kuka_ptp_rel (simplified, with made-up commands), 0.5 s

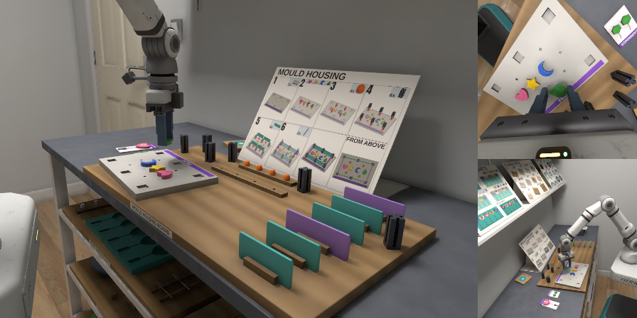R joints -43 30 104 0 46 76, 448 355 98, 1 0 -100, 54 84 0, 38. Torso joints 449. Camera 241 -497 305, 41 86 -29, 90 -43 2

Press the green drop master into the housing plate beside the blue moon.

PTP_REL {A1 -6.27, A2 1.10, A3 0.65, A4 0.11, A5 -1.49, A6 41.20}
GRIP(1.2)
